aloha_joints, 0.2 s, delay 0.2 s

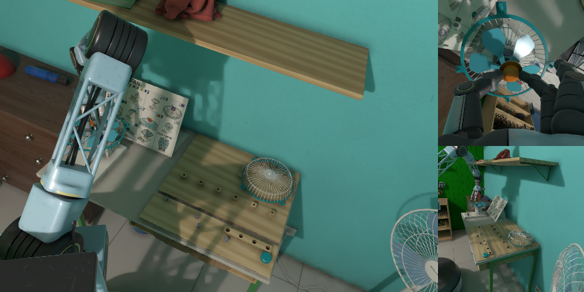R joints 35 43 45 100 -36 55 -161, 723 -36 246, -4 -1 -100, -99 -12 4, 30, tips 0 -27 175, 30 94 177, 0 26 178, -30 94 176. Torso joints 568. Camera -314 -244 1151, 67 -22 -71, -18 -97 14
[0.606, 0.745, 0.783, 1.753, -0.630, 0.958, -2.818, 0.20, 0.000, -0.027, 0.175, 0.030, 0.094, 0.177, 0.000, 0.026, 0.178, -0.030, 0.094, 0.176, 0.568]

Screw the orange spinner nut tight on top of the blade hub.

[0.578, 0.776, 0.780, 1.723, -0.646, 0.963, -2.835, 0.10, 0.000, -0.014, 0.171, 0.030, 0.094, 0.177, 0.000, 0.005, 0.171, -0.030, 0.095, 0.176, 0.568]
